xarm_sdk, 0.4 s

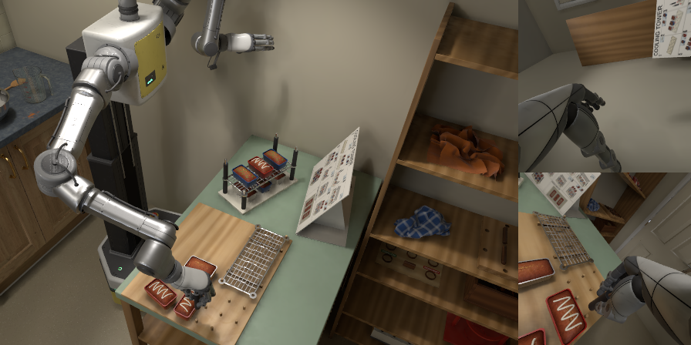R 543 -649 129, 0 0 -100, 94 33 0, 11, tips 16 35 134, 25 61 135, 6 64 135, -11 57 131. L 456 230 515, 31 88 -37, -92 18 -35, 104, tips 9 10 133, 25 -112 135, 6 -113 135, -11 -113 131. Camera 836 -1297 1245, -16 74 -66, 96 27 7
right.set_servo_cartesian([542.5, -648.6, 128.9, 179.9, 0.2, 109.5])
right.set_gripper_position(89)
right.move_thumb(16.1, 35.3, 133.7)
right.move_index(24.7, 61.1, 135.4)
right.move_middle(6.3, 63.7, 135.1)
right.move_ring(-11.2, 57.2, 131.0)
left.set_servo_cartesian([456.1, 230.2, 515.4, -136.0, 59.3, -61.2])
left.set_gripper_position(850)
left.move_thumb(8.8, 9.9, 133.1)
left.move_index(24.9, -112.5, 134.8)
left.move_middle(6.5, -112.5, 135.3)
left.move_ring(-11.4, -113.3, 131.3)

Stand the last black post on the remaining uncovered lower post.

right.set_servo_cartesian([541.4, -559.6, 145.1, 179.9, -0.1, 108.0])
right.set_gripper_position(0)
right.move_thumb(16.1, 53.5, 126.8)
right.move_index(22.9, 50.1, 130.4)
right.move_middle(6.3, 57.7, 132.1)
right.move_ring(-11.2, 57.9, 131.0)
left.set_servo_cartesian([456.3, 230.3, 515.2, -136.0, 59.3, -61.2])
